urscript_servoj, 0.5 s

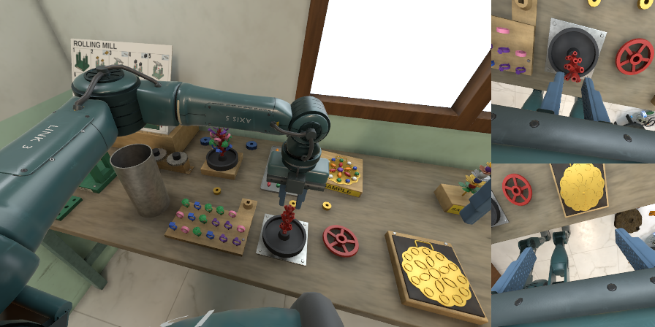R joints -26 123 34 117 -62 80 -138, 377 -299 286, 0 0 -100, 0 -100 0, 110. L joints 93 17 -97 95 -89 83 -100, 436 9 160, 2 -1 -100, 2 -100 1, 26. Torso joints 460. Base. Head 16 41. Camera 110 23 546, 72 20 -66, 27 -96 0
servoj([-0.4569, 2.1441, 0.5930, 2.0484, -1.0883, 1.3953, -2.4110]) # right
rq_move(0) # right
servoj([1.6233, 0.2911, -1.6877, 1.6617, -1.5451, 1.4556, -1.7525]) # left
rq_move(195) # left
set_torso([0.460])
set_base([0.000, 0.000, 0.0000])
set_head([0.2757, 0.7212])

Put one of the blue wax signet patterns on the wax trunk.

servoj([-0.4560, 2.1439, 0.5933, 2.0480, -1.0877, 1.3964, -2.4114]) # right
servoj([1.6877, 0.5881, -1.8100, 2.1339, -1.8760, 1.3710, -1.5270]) # left
